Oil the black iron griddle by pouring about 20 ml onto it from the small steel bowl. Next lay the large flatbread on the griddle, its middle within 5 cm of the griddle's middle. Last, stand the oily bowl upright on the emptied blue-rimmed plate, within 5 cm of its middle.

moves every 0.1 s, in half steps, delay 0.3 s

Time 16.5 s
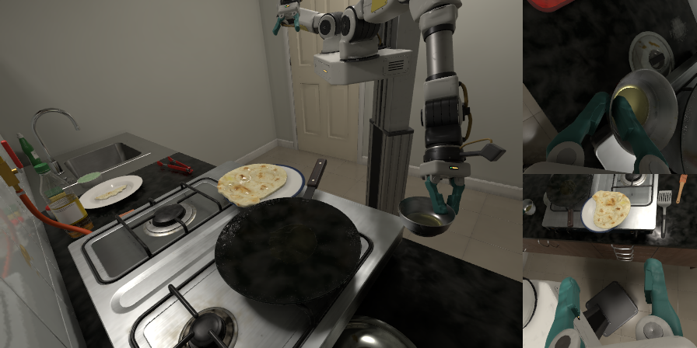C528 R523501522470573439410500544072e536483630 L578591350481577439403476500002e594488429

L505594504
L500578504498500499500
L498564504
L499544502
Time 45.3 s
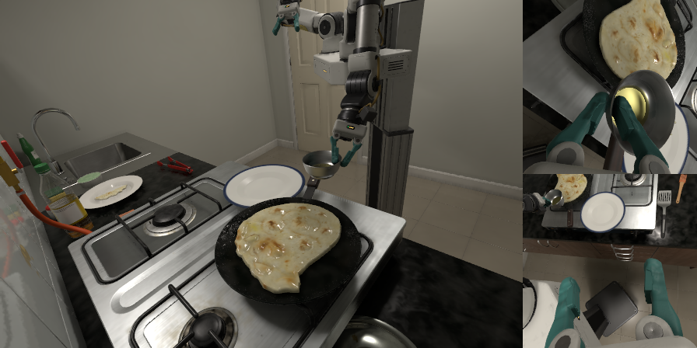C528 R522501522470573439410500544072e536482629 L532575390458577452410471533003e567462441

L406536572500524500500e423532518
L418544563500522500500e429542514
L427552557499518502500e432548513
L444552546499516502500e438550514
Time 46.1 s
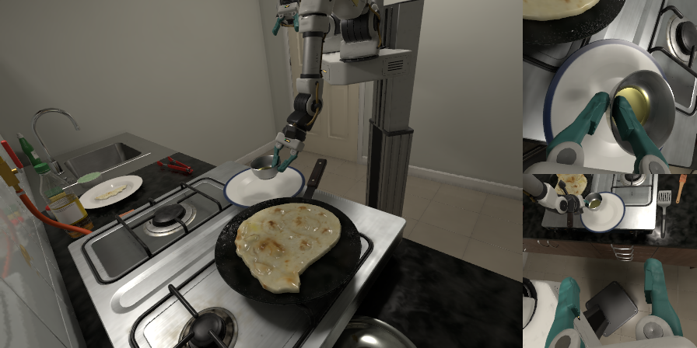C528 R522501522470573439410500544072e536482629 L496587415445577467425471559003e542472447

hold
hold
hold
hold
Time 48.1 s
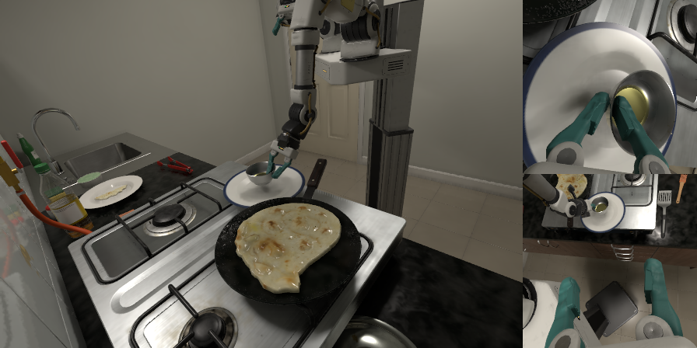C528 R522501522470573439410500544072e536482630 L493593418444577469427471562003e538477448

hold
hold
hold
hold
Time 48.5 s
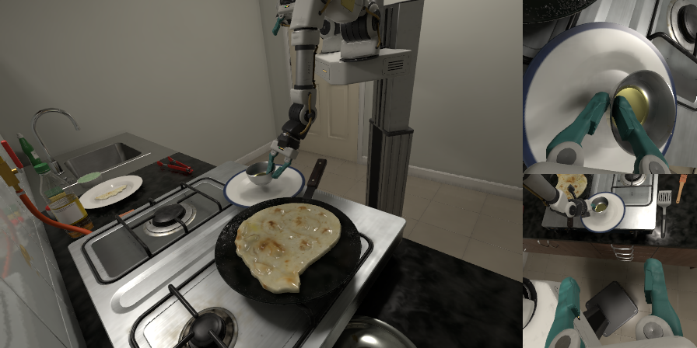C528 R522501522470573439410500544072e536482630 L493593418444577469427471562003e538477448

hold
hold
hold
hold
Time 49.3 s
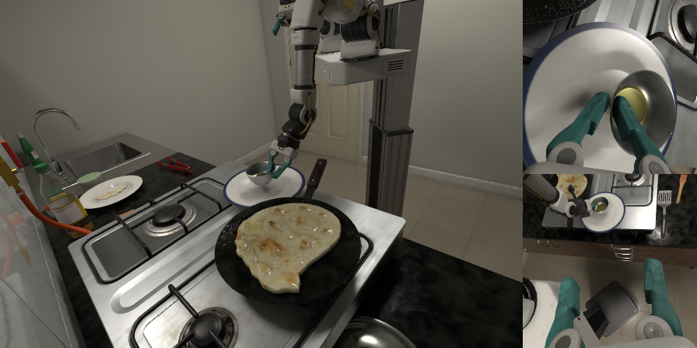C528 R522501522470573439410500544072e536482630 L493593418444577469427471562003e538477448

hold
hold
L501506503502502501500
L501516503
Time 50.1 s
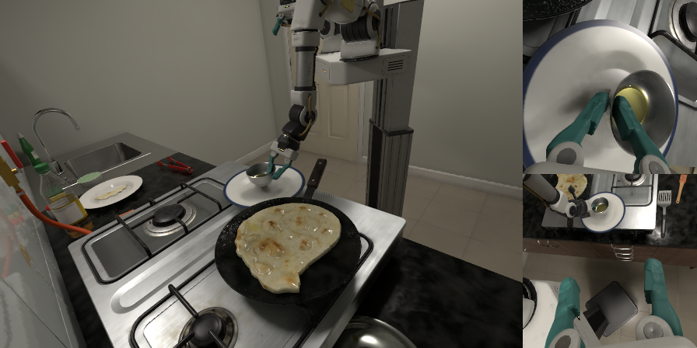C528 R522501522470573439410500544072e536482630 L493595418444577470427471562003e538479447

L501506503
hold
hold
hold
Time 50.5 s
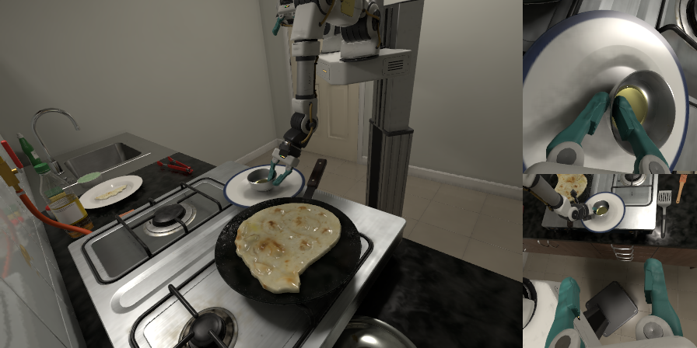C528 R522501521470573439410500544072e536482630 L493600418443577471428470562003e537483446

L502498501500500500518
hold
hold
hold
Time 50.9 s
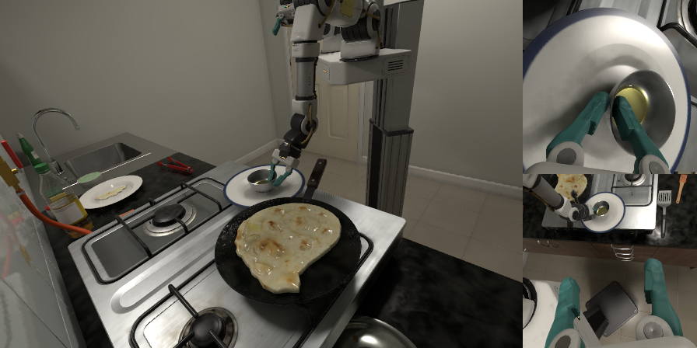C528 R522501522470573439410500544072e536482630 L493600418443577471428470562003e536484446

hold
hold
L503496503
L505492504
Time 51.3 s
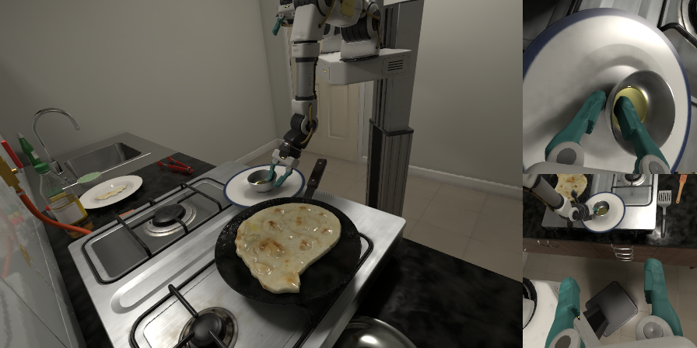C528 R522501522470573439410500544072e536482630 L493600418443577471428470562021e536484446

L508488506
L518478509
L526468515
L532450517
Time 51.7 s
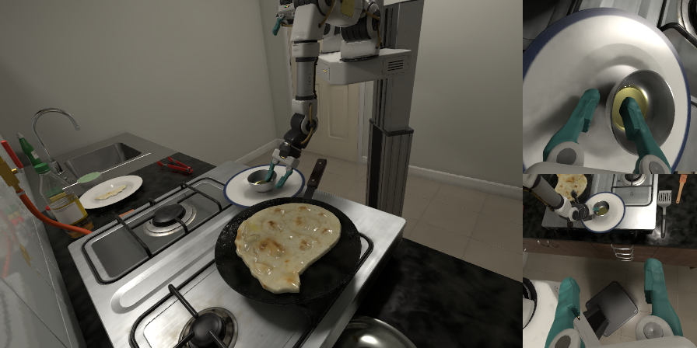C528 R522501522470573439410500544072e536482630 L493600418443577471428470562024e536483446

L537436520e528436511
L543420522e541422517
L547408523e550412527
L546404525e555410535
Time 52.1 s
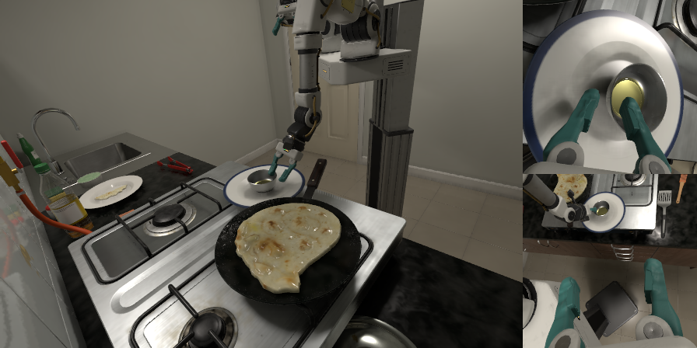C528 R522501521470573439410500544072e536482630 L497594420443577471428470562024e538478448

L542406524
L535424519
L525448512
L515472506
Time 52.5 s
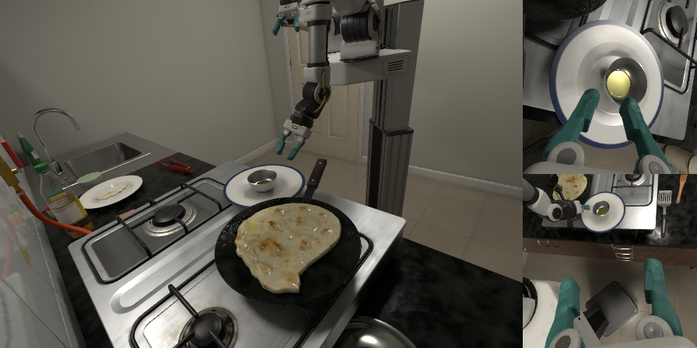C528 R522501522470573439410500544072e536483629 L505578424443577470428470562024e546462452

hold
hold
hold
hold
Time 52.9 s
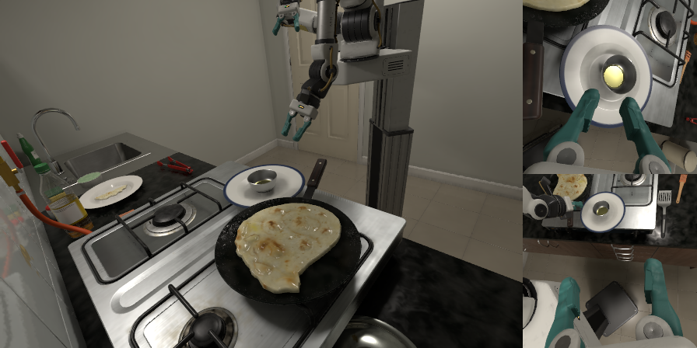C528 R522501522470573439410500544072e536483629 L510567427443577470428470562024e554452458

hold
hold
hold
hold
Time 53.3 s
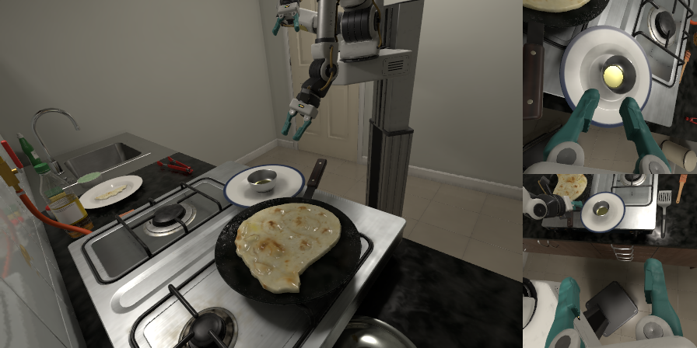C528 R522501522470573439410500544072e536483629 L510567427443577471428470562024e554452458

hold
hold
hold
hold
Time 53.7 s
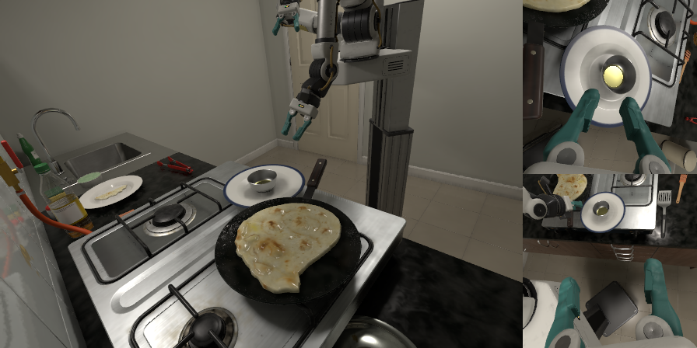C528 R522501522470573439410500544072e536483629 L510567427443577471428470562024e554452458

hold
hold
hold
hold
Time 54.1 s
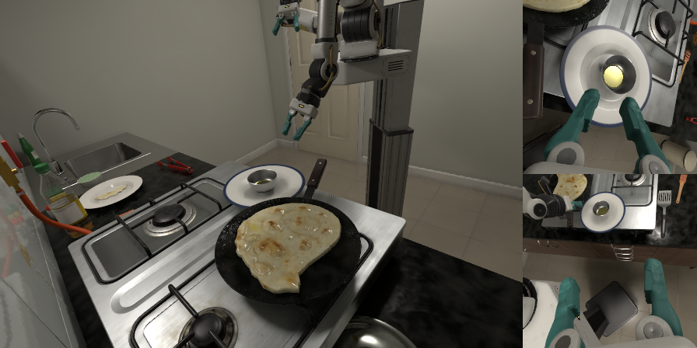C528 R522501522470573439410500544072e536483629 L510567427443577471428470562024e554452458

hold
hold
hold
hold
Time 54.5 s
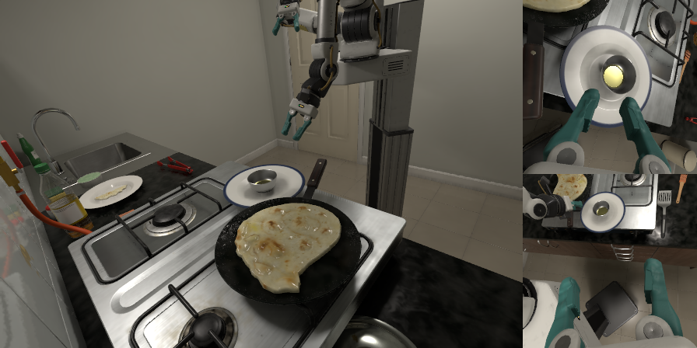C528 R522501522470573439410500544072e536483629 L510567427443577471428470562024e554452458

done
